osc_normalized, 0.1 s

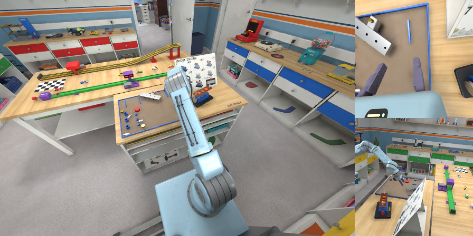R 803 -98 129, 51 10 -86, 13 -99 -4, 61. Base. Camera 13 157 697, 62 -24 -75, -36 -93 0

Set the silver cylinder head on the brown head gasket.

[0.063, 0.083, -0.036, 0.052, -0.070, 0.175, -0.70, 0.000, 0.000, 0.000]
